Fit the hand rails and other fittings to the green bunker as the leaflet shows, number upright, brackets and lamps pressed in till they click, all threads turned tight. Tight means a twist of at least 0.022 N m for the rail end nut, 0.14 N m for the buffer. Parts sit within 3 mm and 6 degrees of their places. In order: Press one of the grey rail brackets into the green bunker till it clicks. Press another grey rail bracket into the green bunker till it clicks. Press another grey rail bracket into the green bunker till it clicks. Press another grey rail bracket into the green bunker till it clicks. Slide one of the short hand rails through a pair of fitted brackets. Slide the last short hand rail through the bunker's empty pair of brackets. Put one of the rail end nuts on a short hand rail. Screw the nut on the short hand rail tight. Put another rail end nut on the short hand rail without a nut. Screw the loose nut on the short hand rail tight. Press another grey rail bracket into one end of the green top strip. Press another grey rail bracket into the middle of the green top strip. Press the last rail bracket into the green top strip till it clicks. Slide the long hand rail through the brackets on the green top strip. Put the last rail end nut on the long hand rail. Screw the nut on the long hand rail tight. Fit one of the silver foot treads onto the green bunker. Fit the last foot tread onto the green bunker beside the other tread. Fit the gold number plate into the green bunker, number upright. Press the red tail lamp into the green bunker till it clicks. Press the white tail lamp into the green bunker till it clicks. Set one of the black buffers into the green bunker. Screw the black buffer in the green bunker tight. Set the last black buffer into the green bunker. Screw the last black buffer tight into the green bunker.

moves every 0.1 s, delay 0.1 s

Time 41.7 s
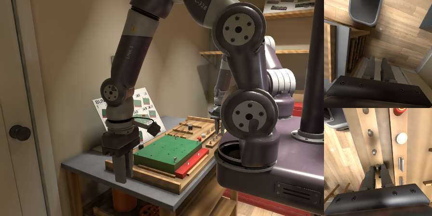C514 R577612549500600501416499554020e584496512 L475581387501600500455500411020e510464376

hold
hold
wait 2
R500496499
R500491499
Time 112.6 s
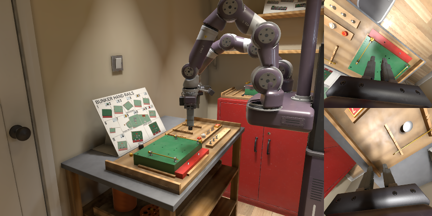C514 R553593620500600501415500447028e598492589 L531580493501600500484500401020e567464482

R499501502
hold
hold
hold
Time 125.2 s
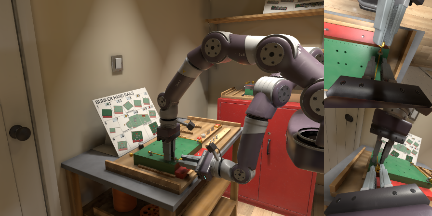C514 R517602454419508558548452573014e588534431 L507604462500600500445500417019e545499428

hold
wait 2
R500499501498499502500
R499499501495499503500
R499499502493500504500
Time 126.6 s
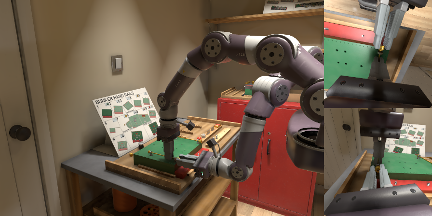C514 R514602455417509556552476582014e588534433 L507604462500600500445500417003e545499428

R502499500 L503501500
R502499500500500499510 L503502500
R502499500500500500504
R502499500500500500500
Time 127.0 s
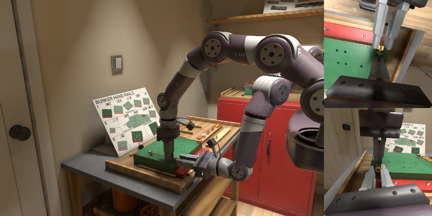C514 R514602455418509556553476582019e588533433 L507604462500600500445500417003e545499428

L502502500
R501498500501500501500
R500494499503499505500
R498490499505498508500
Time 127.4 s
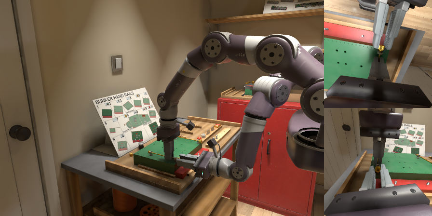C514 R515601455417507556553476581018e588534433 L507604462500600500445500417003e545499428

R498492498504498506500
R498498497
R501510500
R503517503
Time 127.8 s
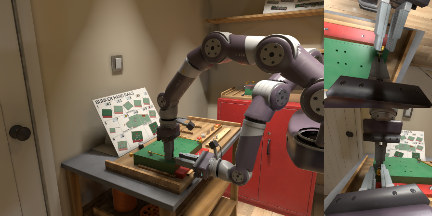C514 R514599454416499554553476581019e588537433 L507604462500600500445500417003e545499428

R505513505
R505502506
R503488503
R500480499
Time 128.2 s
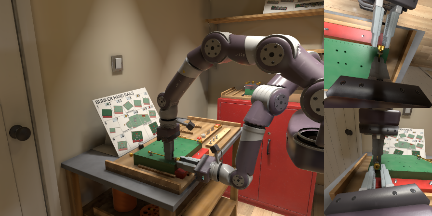C514 R515603456416499554552476582019e588541434 L507604462500600500445500417003e545499428

R498485496
R497497495
R499510498
R503517503
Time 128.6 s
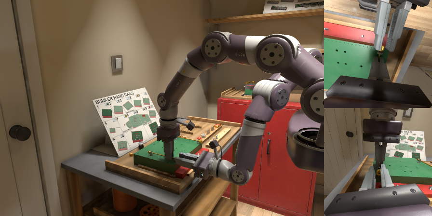C514 R514600454416499554553476581019e588537433 L507604462500600500445500417003e545499428

R505512505
R505502506
R502489503
R500481499
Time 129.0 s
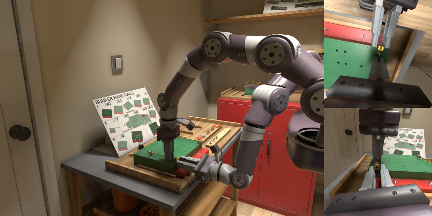C514 R515603456416499554552476582019e588541434 L507604462500600500445500417003e545499428

R498485496
R497496495
R499509498
R503517503
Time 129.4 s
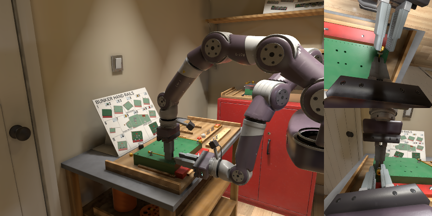C514 R514599454416499554553476582018e588537433 L507604462500600500445500417003e545499428

R505513505
R505502505
R503489503
R500481499
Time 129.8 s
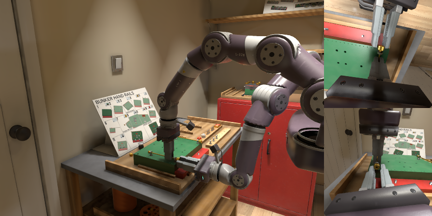C514 R515603456416499554553476582019e588541434 L507604462500600500445500417003e545499428

R498485496
R497496495
R499509498
R503517503
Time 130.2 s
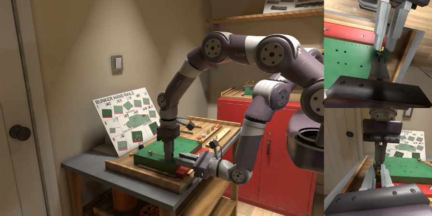C514 R514599454416499554553476582019e588537433 L507604462500600500445500417003e545499428

R505513505
R505502506
R503489503
R500481499
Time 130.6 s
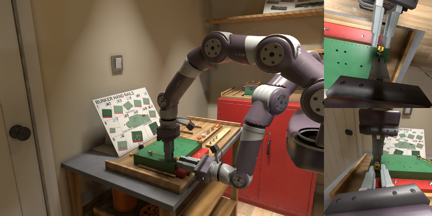C514 R515603456416499554552476582019e588541434 L507604462500600500445500417003e545499428

R497485496
R497496495
R499509498
R503517503
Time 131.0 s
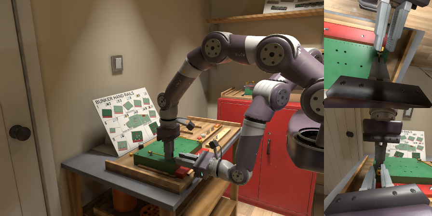C514 R514600454416499554553476581019e588537433 L507604462500600500445500417003e545499428

R505513505
R505502506
R503488503
R500481499
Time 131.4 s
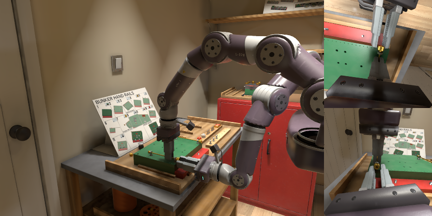C514 R515603456416499554552476582019e588541434 L507604462500600500445500417003e545499428

R499485498
R499494498
hold
hold
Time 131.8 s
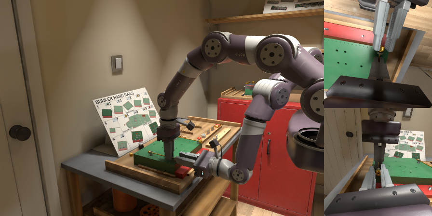C514 R514599455416499554553476582018e588536434 L507604462500600500445500417003e545499428

hold
R500500498
R499502497
R501510500
R503517503
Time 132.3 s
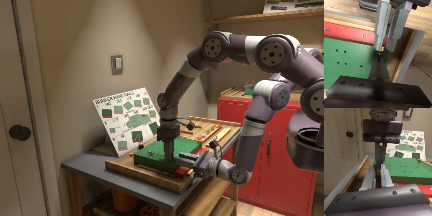C514 R514599454416499554553476581019e588537433 L507604462500600500445500417003e545499428

R505513505
R505502505
R503488503
R500480499
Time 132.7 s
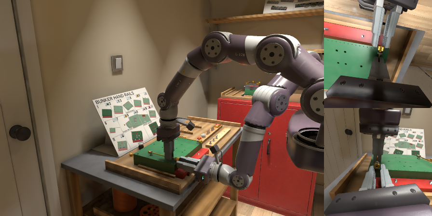C514 R515604456416499554553476582019e588541434 L507604462500600500445500417003e545499428

R498486496
R497497495
R499509498 L502502500
R503517503
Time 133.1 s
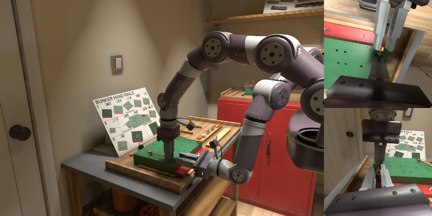C514 R514599455416499554553476582018e588537433 L507604462500600500445500417003e545499428

R504513505
R505502506
R503489503
R500481498
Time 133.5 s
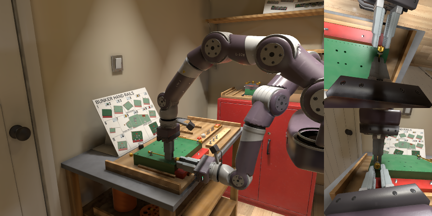C514 R515604456416499554553476582019e588541434 L507604462500600500445500417003e545499428

R498485496
R497496495
R499509498
R503518503
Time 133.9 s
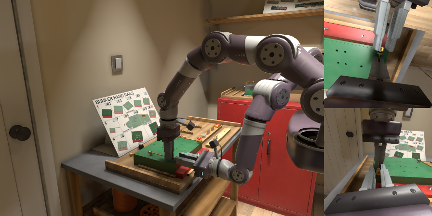C514 R514599455416499554553476582018e588537433 L507604462500600500445500417003e545499428

R505513505
R505502505
R503488503
R500481499
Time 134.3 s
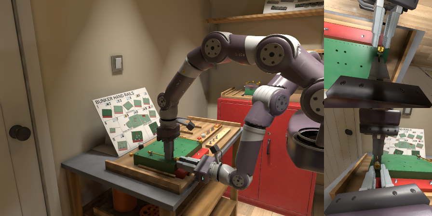C514 R515604456416499554553476582019e589541434 L507604462500600500445500417003e545499428

R498486496
R497496495
R499509498
R503517502
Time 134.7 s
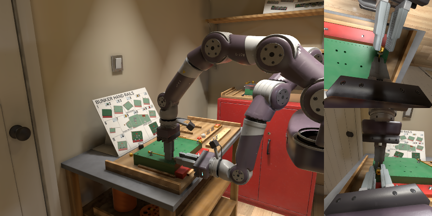C514 R514599454416499554553476582019e588537433 L507604462500600500445500417003e545499428

R505514505
R505502506e496499502
R503489503
R500481499
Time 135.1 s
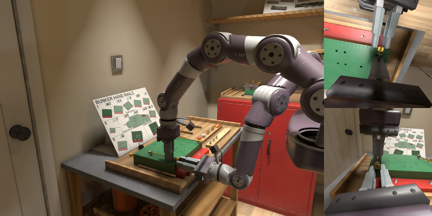C514 R515604456416499554553476581018e588541434 L507604462500600500445500417003e545499428

R500489498
R501503500
R501506500
hold
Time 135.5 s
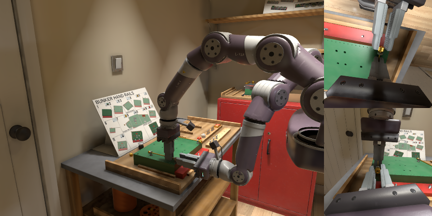C514 R515601455416500554553476582018e588538433 L507604462500600500445500417003e545499428

R501499500
R501499500500500500481
hold
hold
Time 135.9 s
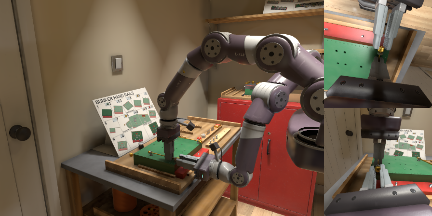C514 R514602455416499554553476582014e588539433 L507604462500600500445500417003e545499428

hold
R501499501498500501500
R501499500489500508500
R501499500481500514510
R501499500485500510508
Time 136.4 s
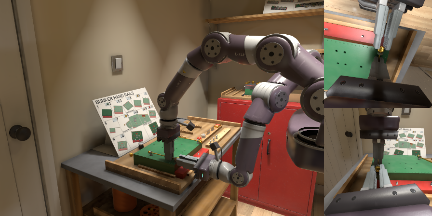C514 R514602455416500554553480582014e588539433 L507604462500600500445500417003e545499428

hold
R501499501499500501500
hold
hold
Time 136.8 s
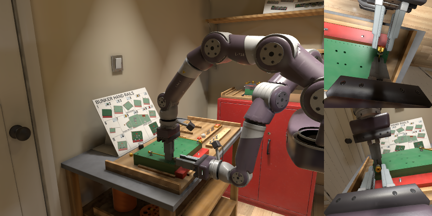C514 R514601455416500554554500584022e588539434 L507604462500600500445500417002e545499428

hold
R503499500 L502499500
R504499499 L502497500500500500518
R505499497
R506499496500499499500 L501496501
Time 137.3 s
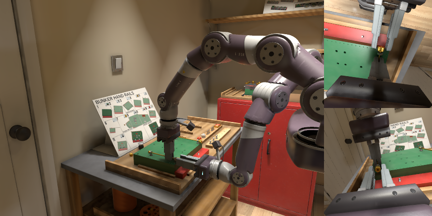C514 R515601455416499554554501584022e588539433 L507604462500600500445500417007e545499428

R506498497502497496500 L501493500
R504496498505495491500 L502487498500499500500
R504494499509490483500 L506482488500497500500
R506492499512484476500 L510479475500494500500
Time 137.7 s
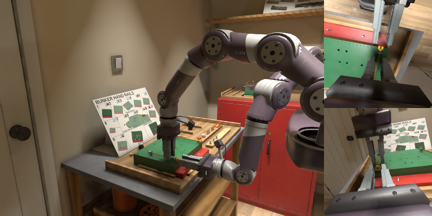C514 R517601454414502552552496586022e589535433 L507602462500600500445500417020e546497427

R507490499514480473500 L514480463500492500500
R508489500514478473497 L517483455500491500500
R509489502513477473500 L518485452499490500500
R512489505511475472500 L517485452499490499500
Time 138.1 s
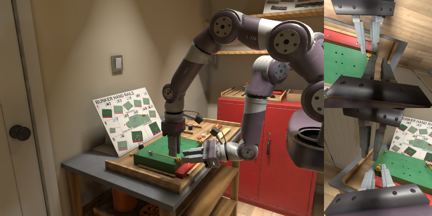C514 R519597453409528529517462591020e589515441 L512593447500600501454500411020e550484418

R516488509509475471500 L517485452499490499500
R521487514506477470500 L518485452499490500500
R525487519502484467500 L518485452499491500500
R526488521500492466500 L517486455499491499500
